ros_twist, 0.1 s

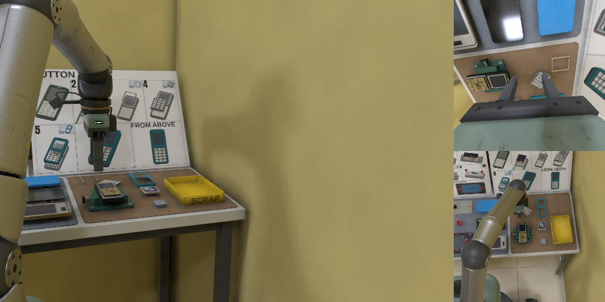R 274 495 67, 0 -1 -100, 5 100 -1, 52. Camera 95 -636 369, 40 89 -23, 91 -40 5

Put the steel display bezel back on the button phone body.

twist: {linear: {x: -0.006, y: 0.053, z: -0.002}, angular: {x: 0.00, y: 0.04, z: 1.22}}
gripper: {position: 0.053}
